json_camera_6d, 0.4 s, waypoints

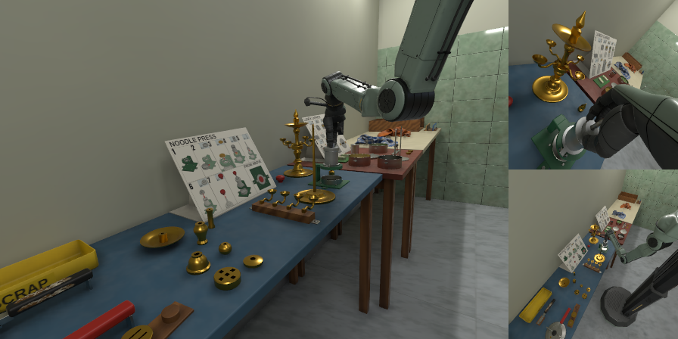R 324 -113 1121, 7 97 23, 35 -24 90, 28, tips 19 32 148, 32 79 150, 8 79 150, -13 52 67. Base. Camera 357, -8 -97 -23
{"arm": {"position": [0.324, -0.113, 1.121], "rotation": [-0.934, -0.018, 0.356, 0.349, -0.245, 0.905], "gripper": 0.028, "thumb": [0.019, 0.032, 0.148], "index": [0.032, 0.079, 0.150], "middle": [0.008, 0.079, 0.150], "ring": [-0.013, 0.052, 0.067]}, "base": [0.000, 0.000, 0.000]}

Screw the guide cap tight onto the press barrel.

{"arm": {"position": [0.323, -0.112, 1.122], "rotation": [-0.588, -0.143, 0.796, 0.806, -0.193, 0.560], "gripper": 0.013, "thumb": [0.023, 0.047, 0.144], "index": [0.030, 0.070, 0.148], "middle": [0.008, 0.072, 0.147], "ring": [-0.013, 0.052, 0.067]}, "base": [0.000, 0.000, 0.000]}
